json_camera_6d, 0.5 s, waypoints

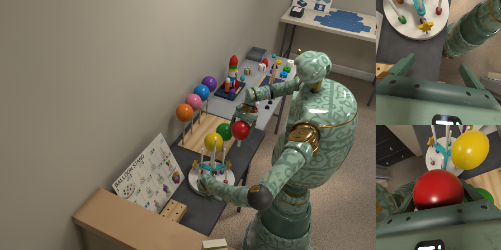R 270 38 1933, -29 92 27, -82 -38 43, 96. L 127 340 1755, 21 42 88, 87 33 -36, 110. Base. Camera 1497, 4 -78 -62
{"right": {"position": [0.270, 0.038, 1.933], "rotation": [-0.500, 0.096, -0.861, -0.816, -0.385, 0.431], "gripper": 0.096}, "left": {"position": [0.127, 0.340, 1.755], "rotation": [0.442, -0.846, 0.298, 0.872, 0.327, -0.364], "gripper": 0.110}, "base": [0.000, 0.000, 0.000]}

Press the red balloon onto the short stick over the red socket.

{"right": {"position": [0.220, 0.126, 1.860], "rotation": [-0.691, -0.031, -0.722, -0.611, -0.508, 0.607], "gripper": 0.085}, "left": {"position": [0.128, 0.340, 1.755], "rotation": [0.442, -0.846, 0.298, 0.872, 0.327, -0.364], "gripper": 0.110}, "base": [0.000, 0.000, 0.000]}
